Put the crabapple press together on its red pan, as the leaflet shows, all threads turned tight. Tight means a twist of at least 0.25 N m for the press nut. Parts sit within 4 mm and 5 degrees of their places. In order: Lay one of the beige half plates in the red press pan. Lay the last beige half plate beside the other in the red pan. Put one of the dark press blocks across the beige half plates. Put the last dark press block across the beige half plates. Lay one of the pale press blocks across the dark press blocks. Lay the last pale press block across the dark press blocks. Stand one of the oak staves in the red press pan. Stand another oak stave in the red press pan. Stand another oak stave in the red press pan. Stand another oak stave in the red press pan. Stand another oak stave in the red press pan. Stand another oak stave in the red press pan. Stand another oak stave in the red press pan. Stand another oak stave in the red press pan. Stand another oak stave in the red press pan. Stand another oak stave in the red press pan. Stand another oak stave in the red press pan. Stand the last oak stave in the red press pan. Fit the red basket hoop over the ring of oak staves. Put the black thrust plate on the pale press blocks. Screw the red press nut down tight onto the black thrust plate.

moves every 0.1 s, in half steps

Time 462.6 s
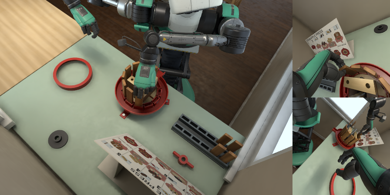C560 R445676436500600499576499435021t515528624i523564625m506565626r490540566l478539560e442679511 L504676352499600499516501599007t515466624i523443625m507444625r490457556l478458551e593636392

hold
L501500502
hold
hold
L500512500
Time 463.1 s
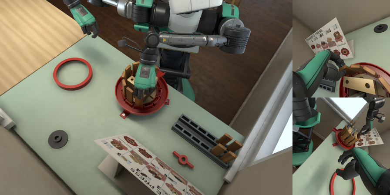C560 R445676436500600499576499435021t515528624i523564625m506565626r490540566l478539560e442679511 L504676353499600499517501599007t515466624i523443625m507444625r490457556l478458551e593636392

L500524500t501488496i499506498m499506497
L500520500t500496499i500502499m500502499
Lt500501500i500499500m500499500
Lt500501500i500499500m500499500
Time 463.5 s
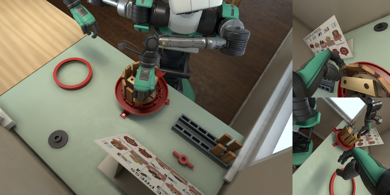C560 R445676436500600499576499435021t515528624i523564625m506565626r490540566l478539560e442679511 L504680352500600499516501599010t515467624i524442625m507443626r490457556l478458551e593637392

Lt500502500i500498500m500498500
Lt500502500i500498500m500498500
Lt500505500i500494500m500494500r500501501l500501501
Lt500503500m500494500r500503503l500500503
Lt500501500m499495500r500502506l500501504
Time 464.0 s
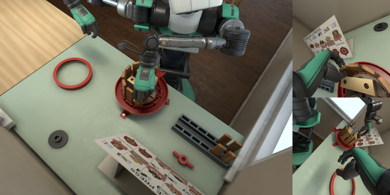C560 R445676436500600499576499435021t515528624i523564625m506565626r490540566l478539560e442679511 L504680352500600499517501599020t515471624i524437625m507437626r490459557l478459552e593637392

Ll501503504
L500496500r500500503l501502504
L500478500r500500502l501501504
L508462497500502500500t500502500i500498500m500498500r500500502
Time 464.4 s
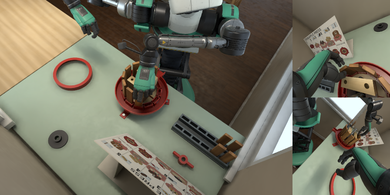C560 R445676436500600499576499435021t515528624i523564625m506565626r490540566l478539560e442679511 L504678352500600499517501599021t515471624i524435625m506435626r490460563l479461558e593637392

L543472475500506500500r500500502
L581490448500512500500t500502500i500498500r500500502e583502481
L603500434500516500500r500500502e600510479
L609502433500518500500e605520483
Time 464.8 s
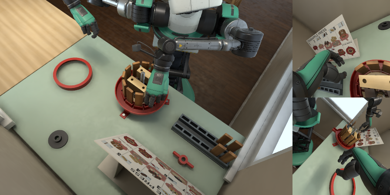C560 R444676436501600499576499435021t515528624i523564625m506565626r490540566l478539560e442679511 L516675345500600499523501597025t515473624i524433625m506433626r490460565l479461559e608637389

L607504434500520500500e601522490
L605506433500522500500
L606504432499522498500
L607508434501524497500
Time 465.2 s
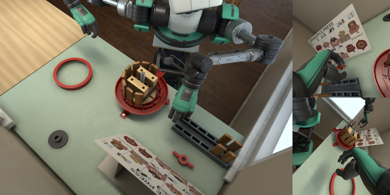C560 R445676436501600499576499435021t515528624i523564625m506565626r490540566l478539560e442679511 L542676329500600499540501592025t515473624i524433625m506433626r490460566l479461559e628643387

L606506432500524500500e568530509
L606504432500522500500e556526509
L607504434500520500500e542526506
L606506435499520498500e531526504
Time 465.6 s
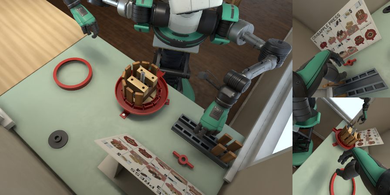C560 R445676436500600499576499435021t515528624i523564625m506565626r490540566l478539560e442679511 L566678315500600500554500584025t515473624i524433625m506433626r490460566l479461559e641650389

L601506435499518498500e521522503
L591506442500514500500e509516499
L562514460500508500500
L530514481499504498500
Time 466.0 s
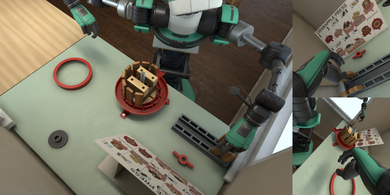C560 R445676436500600499576499435021t515528624i523564625m506565626r490540566l478539560e442680511 L585680303500600500563500578025t515473624i524433625m506433626r490460566l479461559e644654389

L513514494
L503506498
L502504499500500500500
L500502500
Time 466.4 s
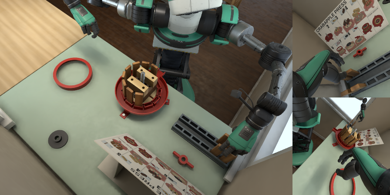C560 R445676436500600499576499435021t515528624i523564625m506565626r490540566l478539560e442680511 L587682302501600500563500577025t515473624i524433625m506433626r490460566l479461559e644655389

hold
hold
L503522505
L505548508498502501500
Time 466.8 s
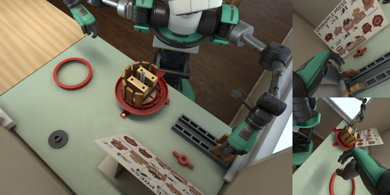C560 R445676436501600499576499435021t515528624i523564625m506565626r490540566l478539560e442680511 L587684302501600499563500577025t515473624i524433625m506433626r490460566l479461559e645656389

L506550506
L502536503t500498500i500503500m500504500
L499518503t500495500i500505500m500506500
Li500505500m500506500
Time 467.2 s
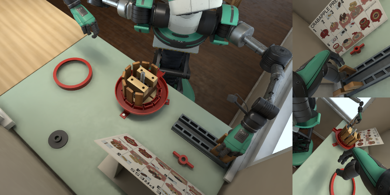C560 R445676436500600499576499435021t515528624i523564625m506565626r490540566l478539560e442680511 L587692303500600499564501577020t515471624i524436625m506436626r490460566l479461559e648660390

Lt500496500i500505500m500506499
Lt500496500i500505500m500506499
Lt500496500i500505500m500505500
Lt500496500i500506500m500505500
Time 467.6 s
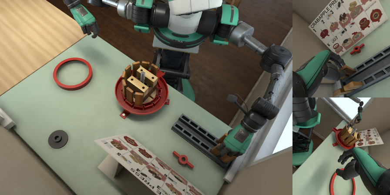C560 R445676436500600499576499435021t515528624i523564625m506565626r490540566l478539560e442680511 L587692303500600499564501577010t515467625i524441626m506443625r490460566l479461559e648660390

Lt500498499i500502499m500501499
Lt501491497i499503498m500503498r500500499l500500499
Lt501485495i498505498m499505497r500500497l500500497
L500496500t502484495i498507498m499507497l501500497
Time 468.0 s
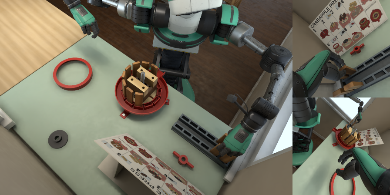C560 R445676436500600499576499435021t515528624i523564625m506565626r490540566l478539560e442680511 L587692303500600499564501577008t515466624i524442625m506443625r490460565l479461558e648660390

L500478500r500500497
L496456505i499508497m500508496r500500497l501499497
L479440530500502500500t501485495e499472506
L459434559500508500500r500500497l500500498e504466510
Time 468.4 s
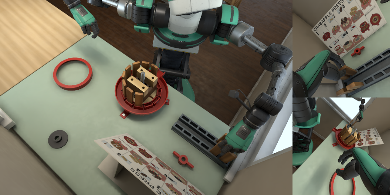C560 R445676436500600499576499435021t515528624i523564625m506565626r490540566l478539560e442680511 L586684305500600499564501577007t515465624i524443625m507444625r490460561l479460554e648656391

L441444585500514500500m499507497r500499497l500500498e510472512
L430460599500516500500
L426476604502520499500
L424470603502522499500r499499498l500499499
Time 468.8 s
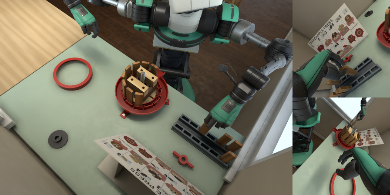C560 R445676436500600499576499435021t515528624i523564625m506565626r490540566l478539560e442679511 L571675325500600499573501568007t515465624i524443625m506444625r490459558l479460553e650652393

L425470605502524499500
L424472608502524499500e486478500
L424476608503524501500t502485495r500499499l500499499e482478497
L423484606503524501500e478480495
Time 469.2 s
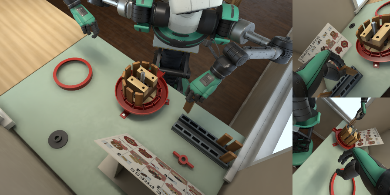C560 R445676436500600499576499435021t515528624i523564625m506565626r490540566l478539560e442679511 L554669348500600499584500554007t515465624i524443625m506444625r490459557l478459552e647648393

L423492606503524501500e467482490
L423500606502522499500e466480491
L426510604500518500500
L433514595500516500500
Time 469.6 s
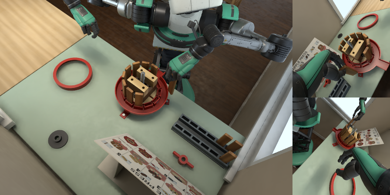C560 R445676436500600499576499435021t515528624i523564625m506565626r490540566l478539560e442679511 L537669371501600500592499540007t515465624i524443625m506444625r490458556l478458551e640643391

L450512570501510502500
L469508541501504502500
L485504521
L494502509
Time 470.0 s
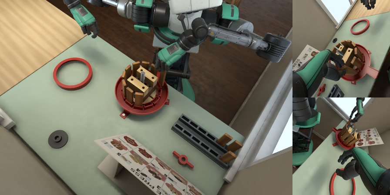C560 R445676436500600499576499435021t515528624i523564625m506565626r490540566l478539560e442679511 L529671382500600500593500536007t515465624i524443625m506444625r490458556l478458551e634642390

hold
hold
L500498500500502500500
hold
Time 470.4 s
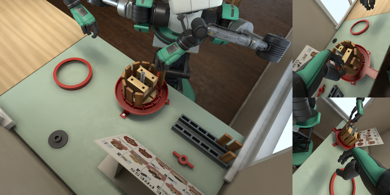C560 R445676436500600499576499435021t515528624i523564625m506565626r490540566l478539560e442679511 L529671382500600500594500535007t515465624i524443625m506444625r490458556l478458551e634642390

hold
L492504498501500502500
L483510496499502503500
L489512498
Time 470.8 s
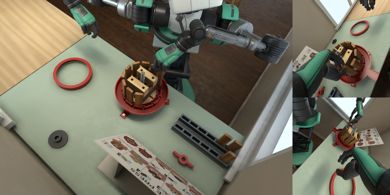C560 R445676436500600499576499435021t515528624i523564625m506565626r490540566l478539560e442679511 L527672382499600500594501534007t515465624i524443625m506444625r490458556l478458551e633643389

L497514499
L500516500
L500518500
hold
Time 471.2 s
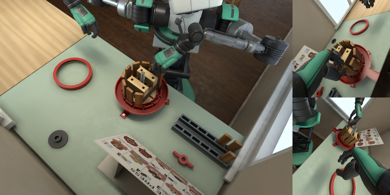C560 R445676436500600499576499435021t515528624i523564625m506565626r490540566l478539560e442679511 L526676381499600500594501534007t515465624i524443625m506444625r490458556l478458551e633644388

Le504496502
L501500502
hold
hold
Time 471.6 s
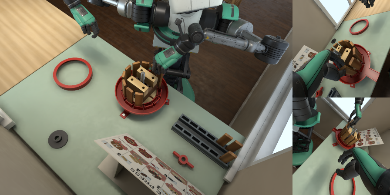C560 R445676436500600499576499435021t515528624i523564625m506565626r490540566l478539560e442679511 L527676382499600499594501534007t515465624i524443625m506444625r490458556l478458551e633644389

hold
L500508500
L500518500t501489496i499506498m500506497r500499500
L501516502t500496499i500502499m500502499
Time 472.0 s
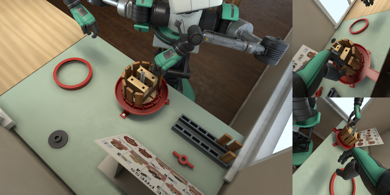C560 R445676436500600499576499435021t515528624i523564625m506565626r490540566l478539560e442679511 L526678382499600499594501534008t515466624i524443625m506444625r490458556l478458551e633645388

Lt500501500i500499500m500499500r500501500
Lt500501500i500498500r500501500
L500498500t500501500i500498500m500498500
Lt500502500i500498500m500498500
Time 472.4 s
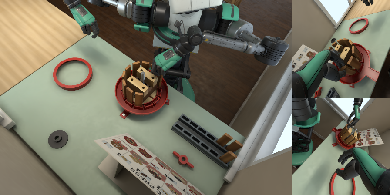C560 R445676436500600499576499435021t515528624i523564625m506565626r490540566l478539560e442679511 L527679382499600500594501534012t515468624i524441625m506442625r490458556l478458551e633645388

Lt500505500i500494500m500494500r500500501l500501501
Lt500504500m500494500r500502503
Lt500502500r500501506l501502505
Lr500501504l501501504
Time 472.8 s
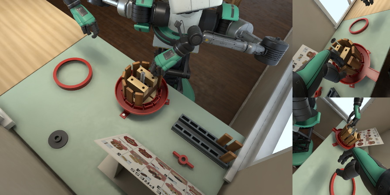C560 R445676436500600499576499435021t515528624i523564625m506565626r490540566l478539560e442679511 L527679382499600500594501534022t515472624i524435625m506435625r490460561l479460554e633645388

L500496500r500500503
L500478500r500500502l500500502
L506462494t500502500i500498500m500498500r500500502
L535464466503494501500r500500502l500500502
